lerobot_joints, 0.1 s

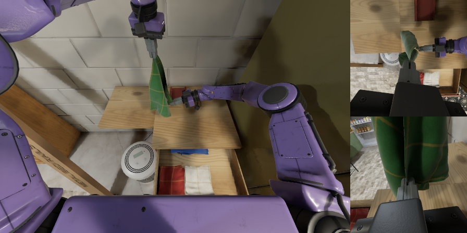R joints 103 15 36 66 58 -69 -104, 580 18 1026, -10 95 -31, 99 10 0, 2. L joints 151 -1 30 63 11 -96 44, 578 82 1309, 21 0 -98, -21 -98 -4, 2. Torso joints 824. Base. Head 0 54. Camera 123 0 1530, 58 0 -81, 0 -100 0
{"right_j1.pos": 102.7, "right_j2.pos": 15.3, "right_j3.pos": 36.4, "right_j4.pos": 66.5, "right_j5.pos": 57.6, "right_j6.pos": -69.3, "right_j7.pos": -103.8, "right_grip.pos": 2, "left_j1.pos": 151.0, "left_j2.pos": -1.2, "left_j3.pos": 29.5, "left_j4.pos": 62.9, "left_j5.pos": 10.7, "left_j6.pos": -96.0, "left_j7.pos": 43.8, "left_grip.pos": 2, "t1.pos": 823.8, "forward.pos": 0.0, "left.pos": 0.0, "turn_left.pos": 0.0, "pan.pos": -0.1, "tilt.pos": 54.4}

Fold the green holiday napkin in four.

{"right_j1.pos": 99.6, "right_j2.pos": 19.0, "right_j3.pos": 43.8, "right_j4.pos": 66.1, "right_j5.pos": 47.6, "right_j6.pos": -67.0, "right_j7.pos": -100.4, "right_grip.pos": 0, "left_j1.pos": 150.9, "left_j2.pos": -1.1, "left_j3.pos": 29.7, "left_j4.pos": 62.9, "left_j5.pos": 10.4, "left_j6.pos": -96.1, "left_j7.pos": 43.0, "left_grip.pos": 0, "t1.pos": 824.2, "forward.pos": 0.0, "left.pos": -0.3, "turn_left.pos": 0.0, "pan.pos": -0.1, "tilt.pos": 54.2}
